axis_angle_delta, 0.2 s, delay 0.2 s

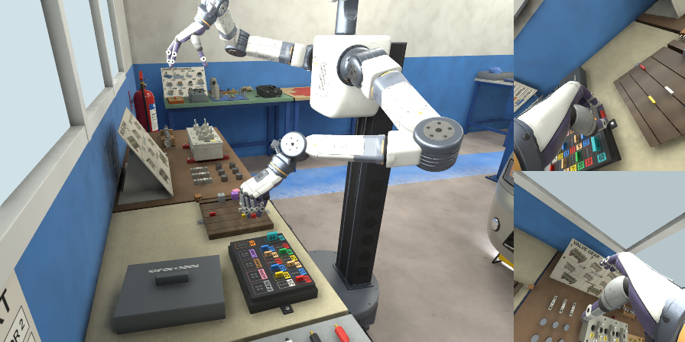R 594 -62 1262, 0 0 -100, 100 0 0, 96, tips 15 -12 123, 21 106 124, 4 106 125, -13 107 122, -28 104 102. L 446 374 895, 5 0 -100, -99 -11 -5, 6, tips 15 -31 124, 16 -60 126, 7 -45 63, -10 -42 56, -22 -42 51. Base. Camera 579 1132 1352, -17 -90 -39, -98 19 0

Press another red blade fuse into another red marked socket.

right position: 0.1 -0.1 -0.1; thumb: 0.0 0.0 0.0
left position: -3.4 5.8 0.0; rotation: 0.27 0.95 0.15 0.2; gripper: 0.0; thumb: 0.2 -1.5 -0.5; index: 0.2 1.5 -0.5; middle: 0.0 0.0 0.0; ring: 0.0 0.0 0.0; little: 0.0 0.0 0.0
base: 0.0 0.0 0.0
